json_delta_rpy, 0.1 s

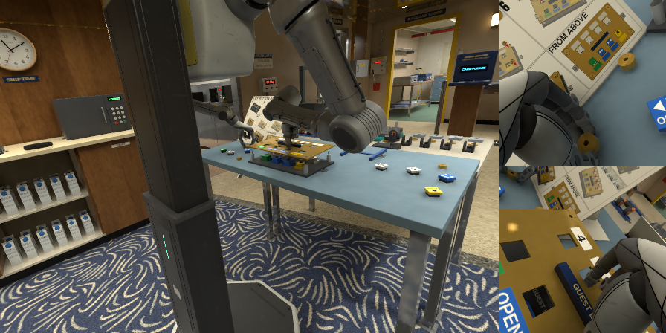R 425 30 929, 0 1 -100, 84 54 1, 42, tips 12 10 134, 18 89 136, 7 48 68, -11 47 60. L 496 389 866, 0 0 -100, -87 50 0, 17, tips 16 -32 134, 26 -65 135, 7 -65 134, -11 -46 60. Base. Camera -352 -622 1196, 61 72 -33, 74 -66 -9

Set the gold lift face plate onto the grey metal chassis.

{"right": {"position": {"x": -0.5, "y": 0.5, "z": -1.0}, "grip": 0.26, "thumb": {"thumb_x": 0.0, "thumb_y": 1.0, "thumb_z": 0.0}}, "left": {"grip": 0.02}}
